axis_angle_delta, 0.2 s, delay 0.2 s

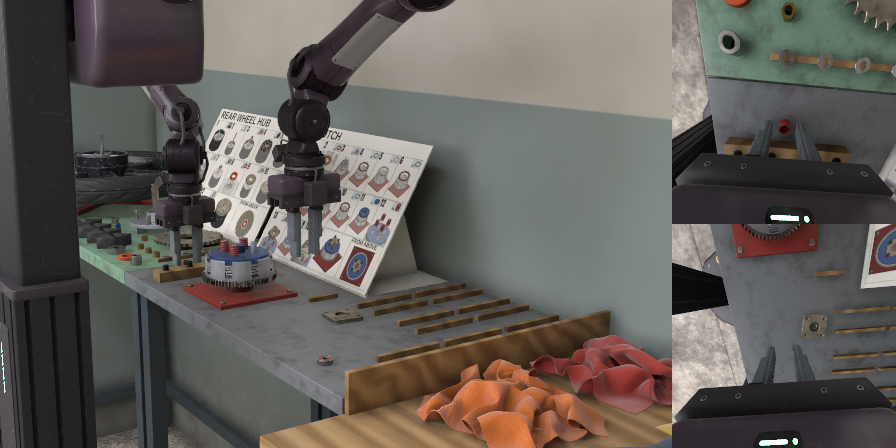R 288 -126 132, 0 0 -100, 100 1 0, 24. L 276 310 24, 0 0 -100, 100 0 0, 32. Base. Camera -521 -1466 508, 53 82 -21, 84 -54 0

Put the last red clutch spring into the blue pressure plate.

right position: 0.0 0.0 0.0
left position: 0.0 0.0 -0.1; gripper: 2.4
base: 0.0 0.0 0.0
